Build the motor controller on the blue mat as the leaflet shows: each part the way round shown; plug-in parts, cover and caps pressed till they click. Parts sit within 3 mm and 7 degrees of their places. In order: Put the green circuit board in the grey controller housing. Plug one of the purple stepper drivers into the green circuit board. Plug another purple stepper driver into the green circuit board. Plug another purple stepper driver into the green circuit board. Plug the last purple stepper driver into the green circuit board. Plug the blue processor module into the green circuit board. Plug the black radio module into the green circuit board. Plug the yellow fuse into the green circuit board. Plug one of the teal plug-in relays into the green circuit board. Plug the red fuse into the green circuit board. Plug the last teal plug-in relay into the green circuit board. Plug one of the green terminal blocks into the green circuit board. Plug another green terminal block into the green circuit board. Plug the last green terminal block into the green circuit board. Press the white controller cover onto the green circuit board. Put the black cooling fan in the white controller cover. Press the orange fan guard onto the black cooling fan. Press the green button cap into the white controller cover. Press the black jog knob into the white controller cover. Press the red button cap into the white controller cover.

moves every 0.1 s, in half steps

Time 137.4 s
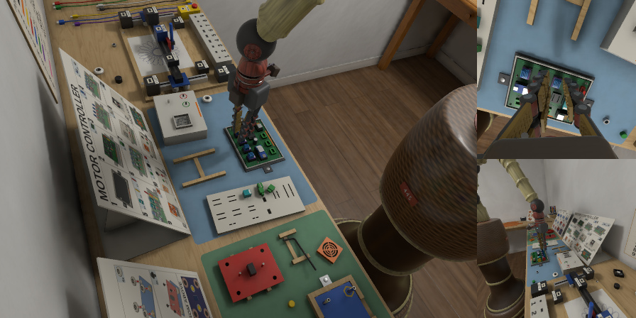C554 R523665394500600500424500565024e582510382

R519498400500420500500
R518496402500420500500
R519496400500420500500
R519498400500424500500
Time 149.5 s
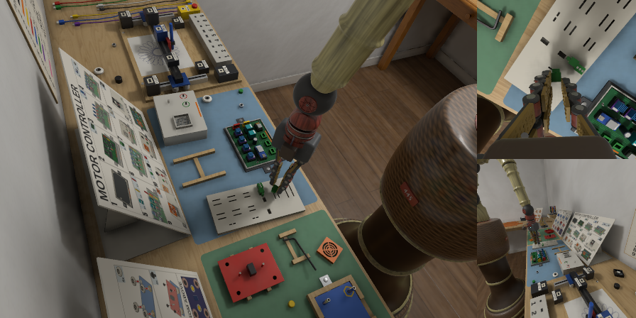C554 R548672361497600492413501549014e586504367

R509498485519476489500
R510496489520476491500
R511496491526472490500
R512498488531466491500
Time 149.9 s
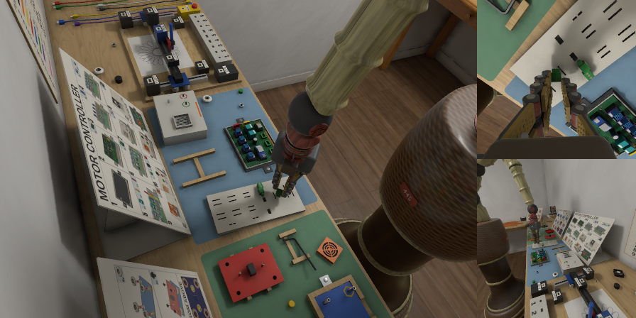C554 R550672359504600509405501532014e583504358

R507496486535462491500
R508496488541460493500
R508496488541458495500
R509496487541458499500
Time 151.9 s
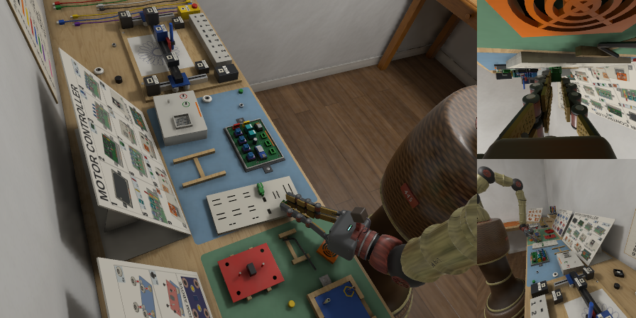C554 R553673346425531559438500422014e599548299

Re469508470
Re468510468
R501498502
hold
R500498504
Re467510471
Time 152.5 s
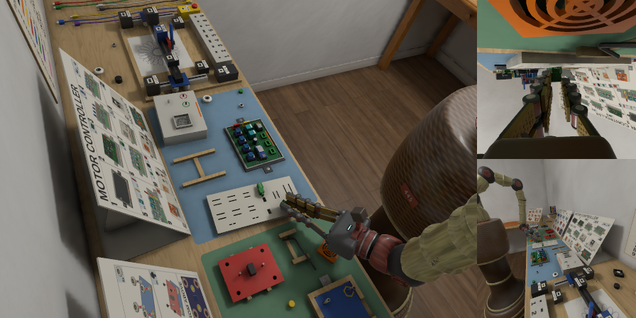C554 R553673346426531559438500422014e599548299

R500498504
Re468510468
Re468510468
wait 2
R503502501503500507500
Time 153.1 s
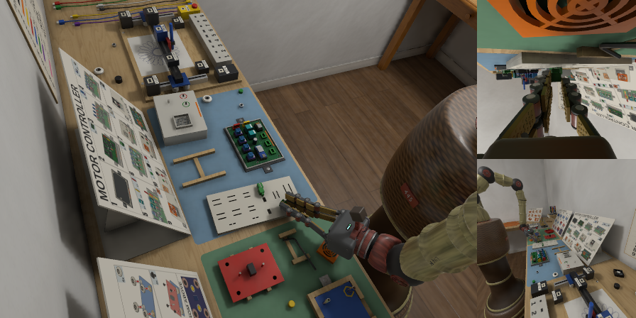C554 R553673346426531559438500422014e599548299

R504508500508500512500
R504508500
R503504501502500504500
hold
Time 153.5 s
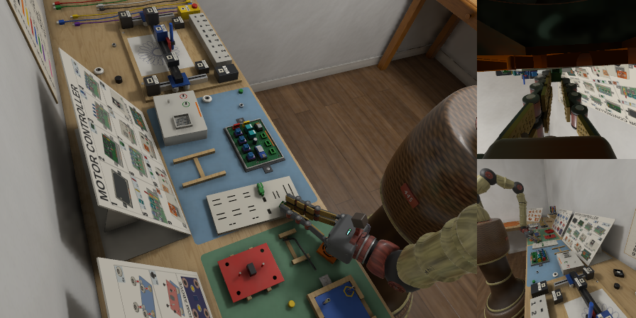C554 R553675345424524560438499422014e599554297

hold
hold
R501498502499500498513
hold
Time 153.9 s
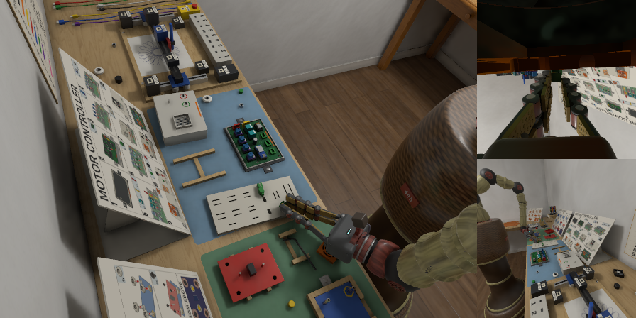C554 R553675346424525560438499422014e600554297

hold
hold
hold
hold
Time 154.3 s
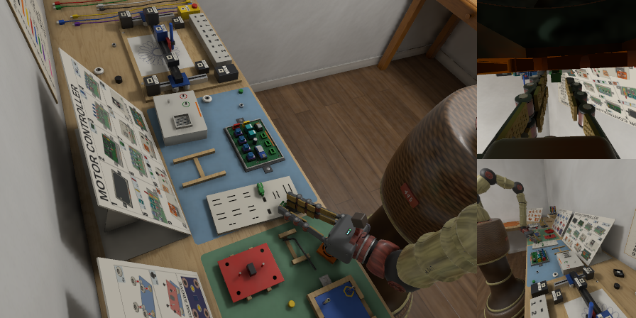C554 R553675345424525560438499422027e600554297

hold
hold
hold
hold
hold
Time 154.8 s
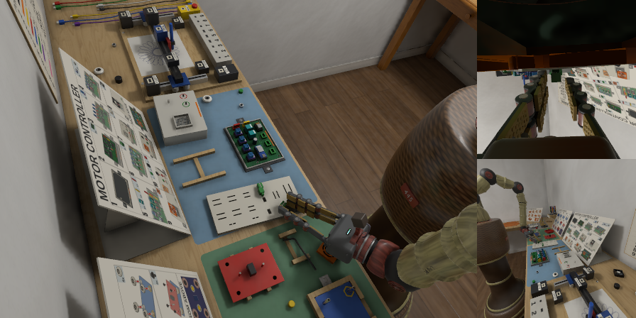C554 R553675346424525560438499422027e599554297

R501480502
R501464502500502500500
R502458504493510494500
R502466505488522488493
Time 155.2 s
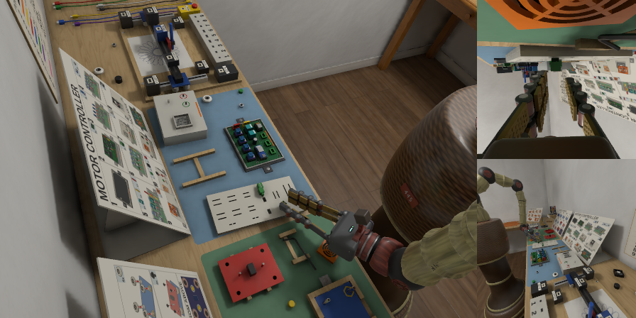C554 R554670346426527562436499423027e600547298

R500476504480534480500
R500486504471544476500
R500490504466550474500
R500492504463550475500
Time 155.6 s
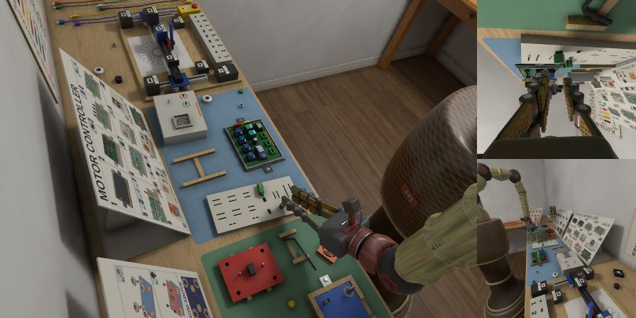C554 R554667347451548573417499445020e598530305

R500494504461550480500
R500496504460550483500
R497498503459550488500
R497498503458550490500
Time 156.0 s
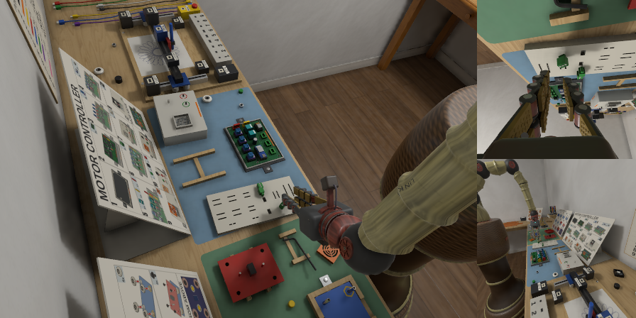C554 R553666347483572568403499477020e592517318

R496498506458550495500
R496496506457550497500
R496498506457550502500
R495500504457550506500
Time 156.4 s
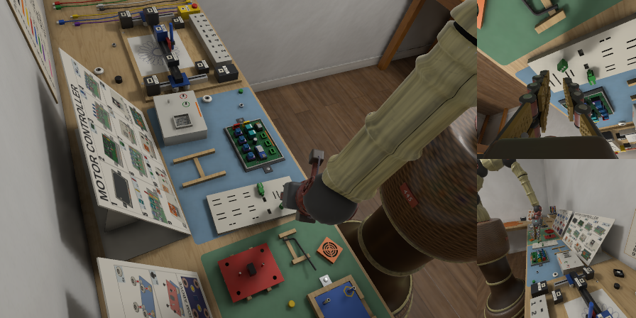C554 R553667348505589546401499512020e588509332

R494500505458550510500
R494502507459548512500
R494504505461548515500
R494506505464546518500
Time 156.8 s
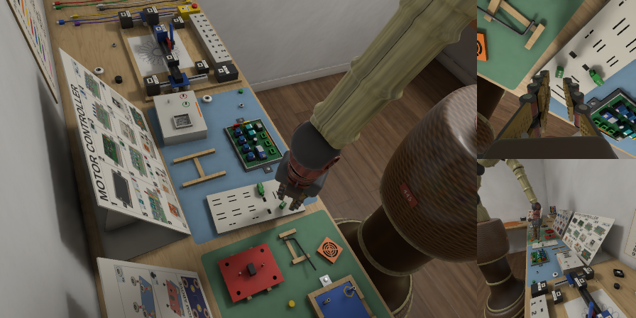C554 R552668348508598516411500545020e588504347

R495508504472538517500
R497510503480528513500
R499508503488516508500
hold
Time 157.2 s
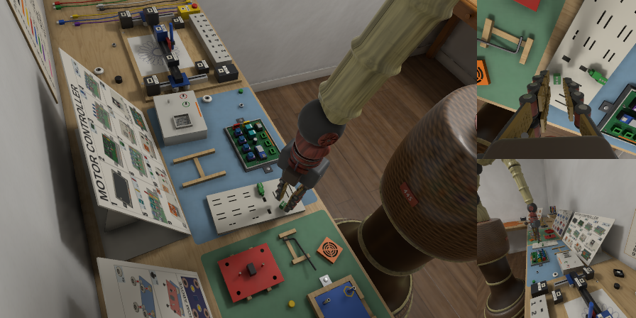C554 R551670349500600500422500563020e587503354

hold
hold
hold
hold
R505496502
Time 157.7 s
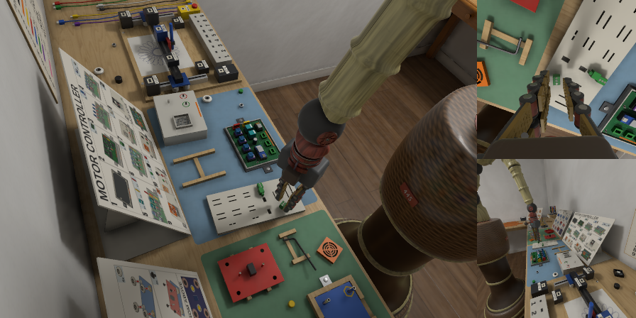C554 R551670349500600500422500563020e587503354

hold
hold
hold
R503508501
R502518504
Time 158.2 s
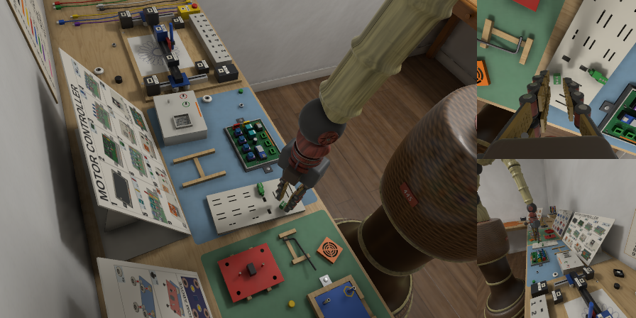C554 R551670349500600500422500563020e587503354

R502522504
R499516503500500500486
R503510501
hold
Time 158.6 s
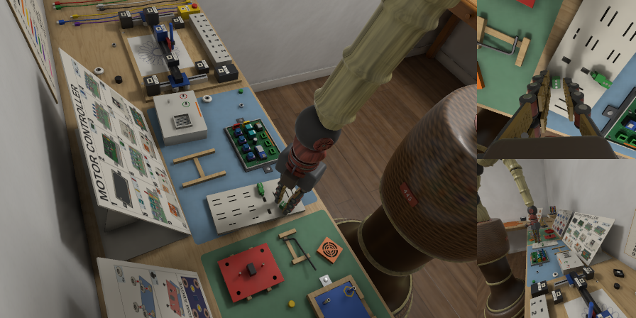C554 R551675349501600500422501563020e585507354

R503498501
hold
hold
hold
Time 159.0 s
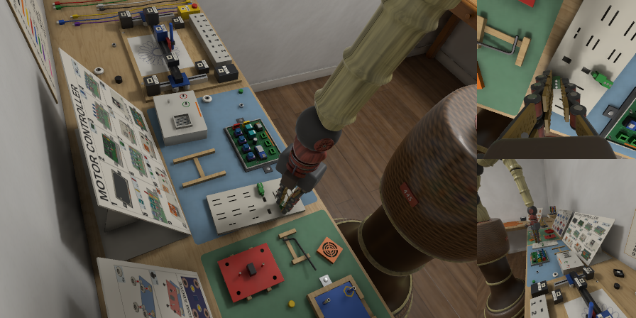C554 R551675349501600500422500563012e585507354

hold
R503490501
R502478504500504500500
R500462511500518500500
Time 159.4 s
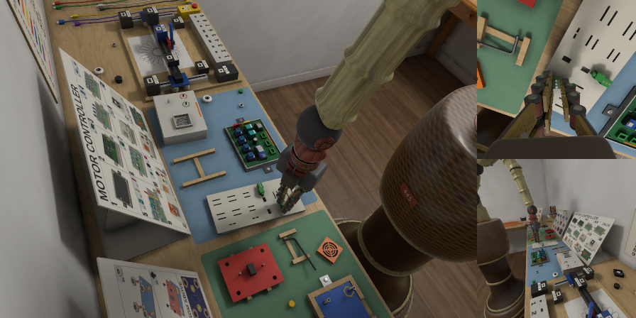C554 R551673349501600500423500564011e586505354

R500452524500536500500
R496456541500556500500
R499468555500570500500
R497480561500576500500
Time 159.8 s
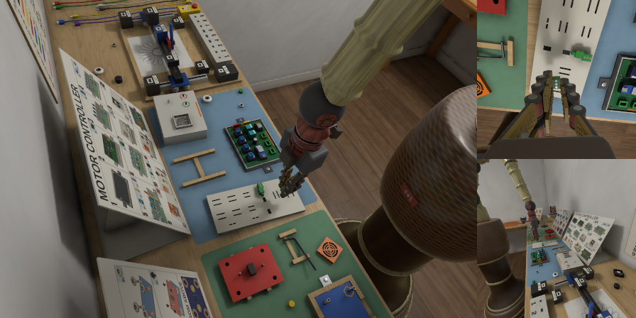C554 R551665357500600500451500587011e590499360

R496486559500576500500
R496492554500576500500
R498494554500576500500
R499496551500576500500
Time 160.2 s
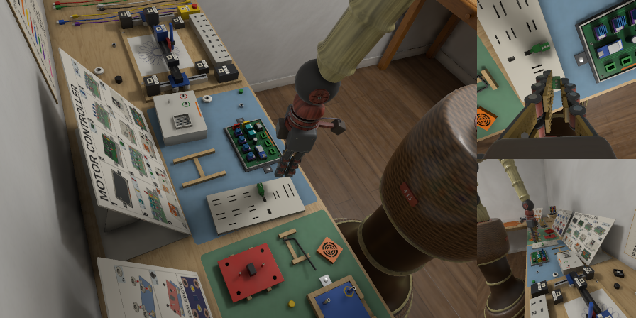C554 R550664368500600499503501600011e591498367

R497496552500576500500
R498498554500576500500
R499500555502576499500
R498504558502576499500
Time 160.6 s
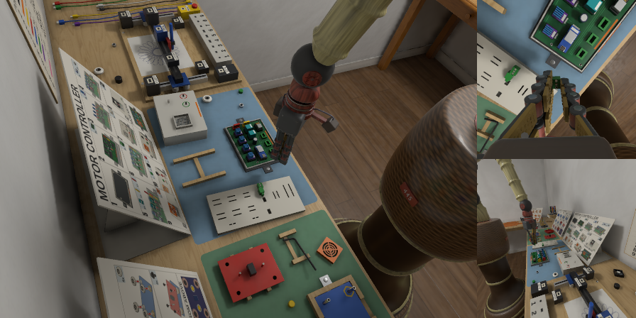C554 R549664379500600499555500584011e590499375

R497508556500574500500
R498518554500568500500
R500526544500558500500
R501528526503538501500
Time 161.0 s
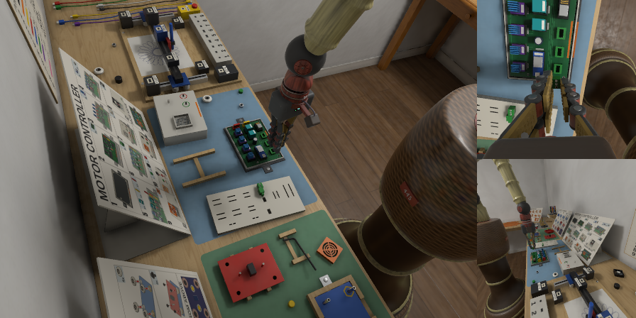C554 R548668390500600499588500548011e588503382

R502522510503518501500
R503510501501506502500
hold
R504496498500500500500
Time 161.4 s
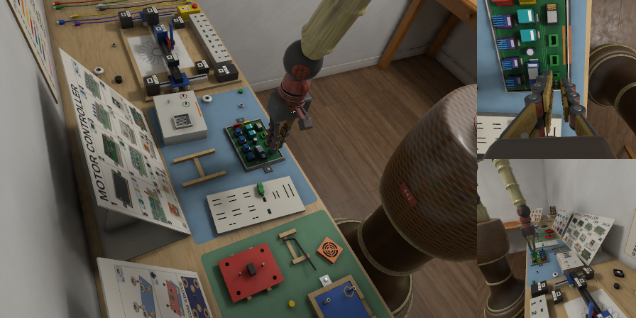C554 R548671392500600500592500540011e587505384

hold
hold
hold
hold
R501496497
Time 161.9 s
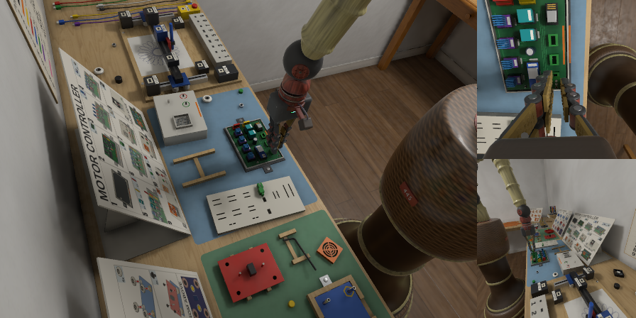C554 R548671392500600500592500540011e587505383

hold
hold
R503498497
hold
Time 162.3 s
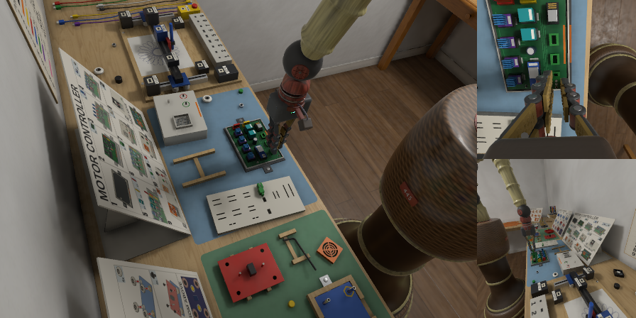C554 R548672391500600500591500540011e587505383

hold
R502500499
R500504500
R500508500
R500506500
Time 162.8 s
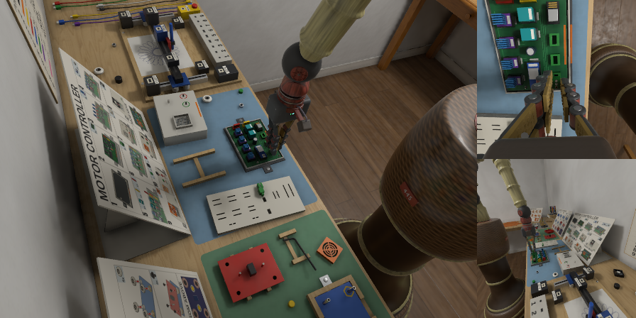C554 R548673392500600500591500540011e586507383

R502504499
R504502498
R504504498
R504508498
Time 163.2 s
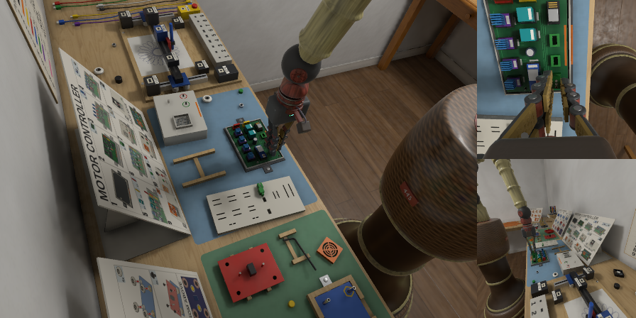C554 R547674392500600500591500540011e585507383

R505512498
R508518499
R508520499
R510524498
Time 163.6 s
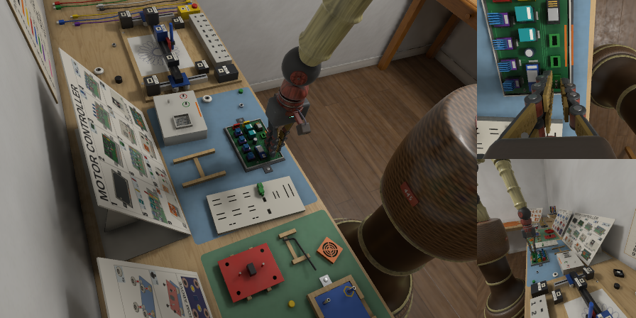C554 R548675392499600500591501540011e584509384

R510526498
R512532497
hold
hold
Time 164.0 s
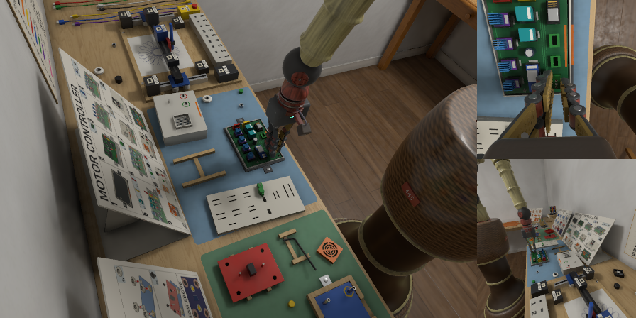C554 R548675392499600500591501540011e584509383

R510524498
R508516499
R505508498
R504502498
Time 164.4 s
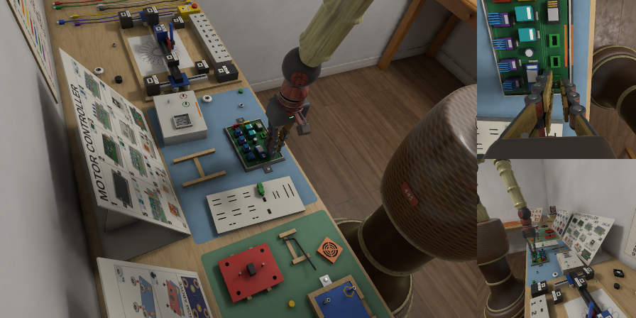C554 R548675392500600500591500540011e584509383

R504500498
hold
hold
R504500498500500500510
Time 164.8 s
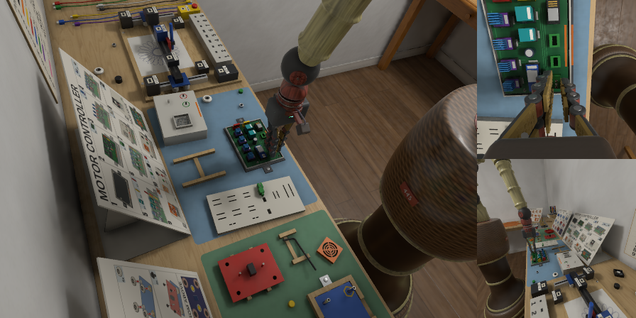C554 R548675392500600500591500540011e585509383

R504500498500500500506
hold
hold
hold
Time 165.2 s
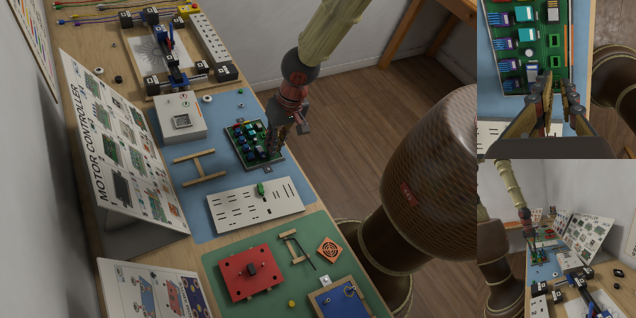C554 R548675392500600500591500540013e584509383

hold
hold
hold
hold
hold
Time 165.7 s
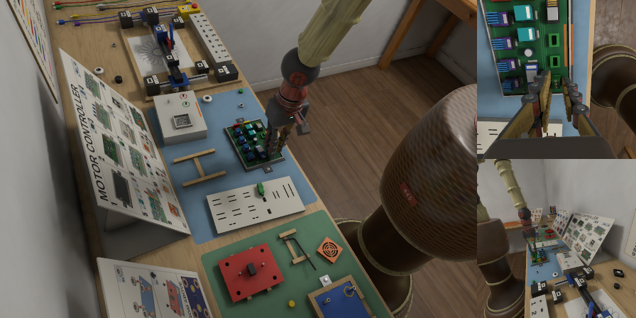C554 R548676392500600500591500540017e584509384

R501480497500498500500
R499464494500492500503
R495464485500466500500
R494476472500438500500
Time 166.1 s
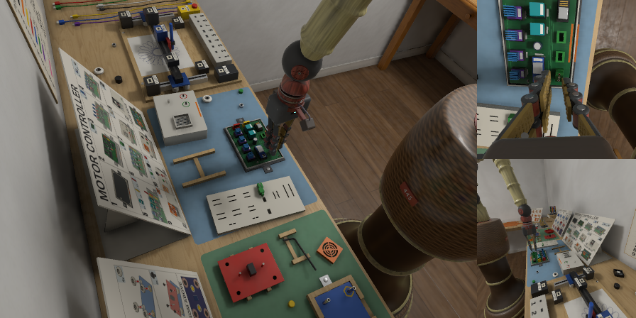C554 R547670390500600500584500554018e587505382

R492488468500422500500
R489492470500418500500
R490494474500418500500
R493494475500418500500
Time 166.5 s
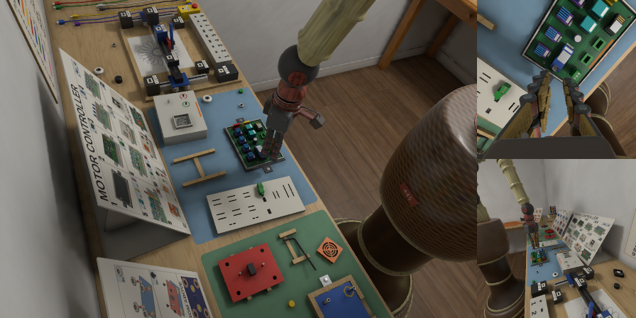C554 R544669384501600500540500592020e586504378

R496496476500418500500
R496496476501418502500
R494498476501418502500
R494496476500418500500
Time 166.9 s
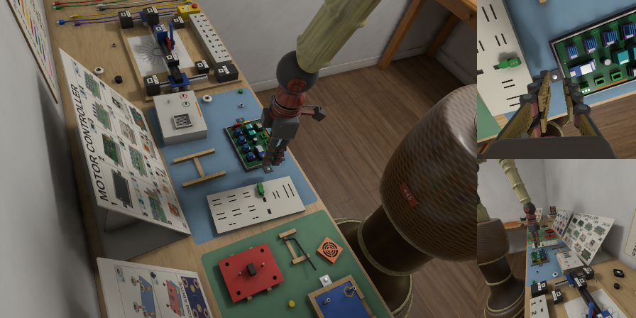C554 R543669379500600500482500598020e586505374

R494496476500418500500
R492496477500418500500
R494498476500418500500
R494498476500418500500
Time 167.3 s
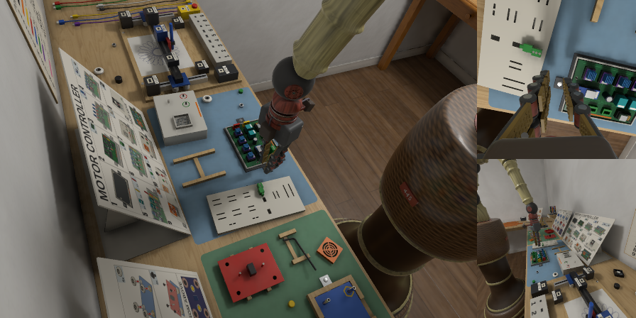C554 R541669374501600500431500572020e585505371

R496498476500418500500
R494496476498418501500
R493496475498418501500
R493496475501418502500
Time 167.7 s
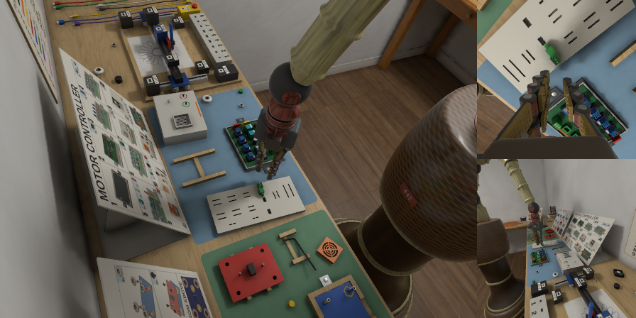C554 R539669369501600500402501522020e585506368

R492498473501418502500
R491500471500420500500
R492506473500434500500
R494510476500452500500
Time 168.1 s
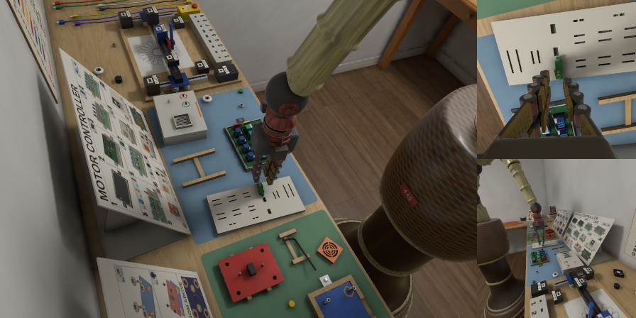C554 R537671364501600500404501471020e584507365

R498506486498474501500
Re484502494
R503496501
hold
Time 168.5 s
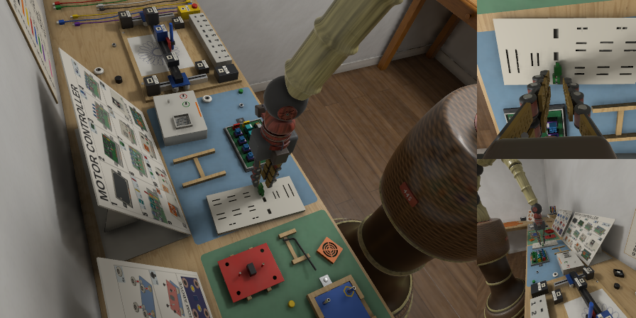C554 R537671363500600500407500464020e582508364

R503498501
R502506499
R502516499
R503522501
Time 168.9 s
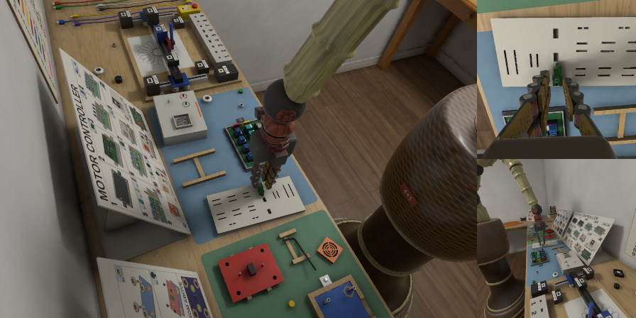C554 R537674363501600500407500464020e581509364

R503520501501500502487
R503512501
R502502499
hold
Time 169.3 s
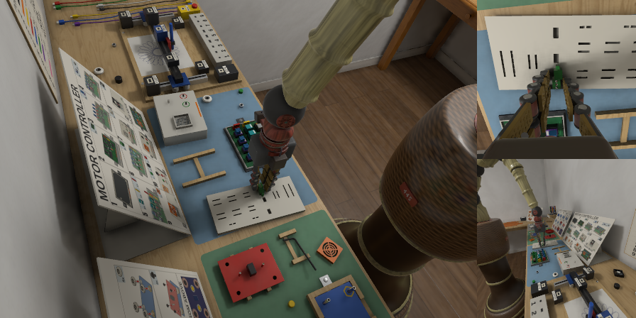C554 R537676363500600500407500464020e580511364

hold
hold
hold
hold
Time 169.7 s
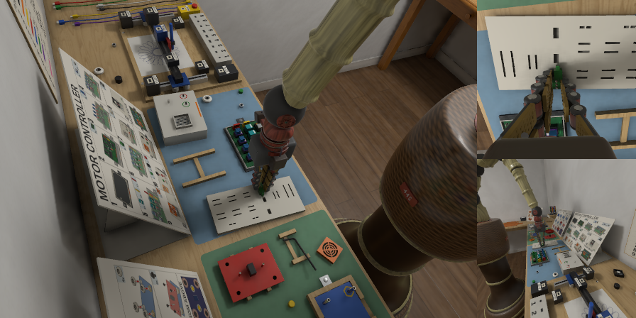C554 R537676363500600500407500464011e580511364

hold
hold
hold
R503498501
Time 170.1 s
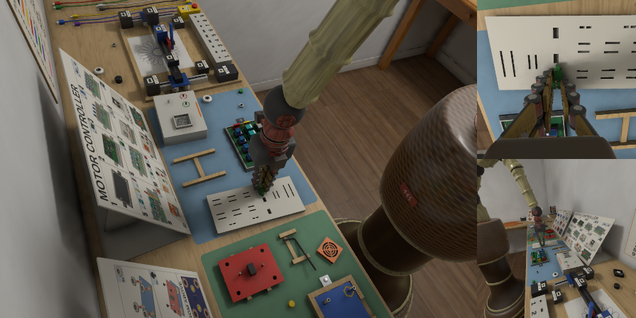C554 R537676363500600500407500464011e580511364

hold
hold
R501488502
R502478504
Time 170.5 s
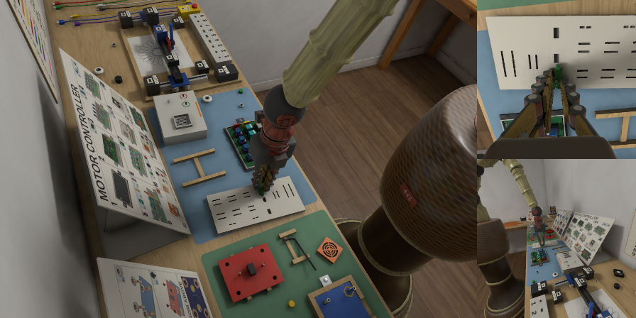C554 R537675363500600500407500464011e580511364

R502458510
R508444523
R512442552500498500500
R517452582
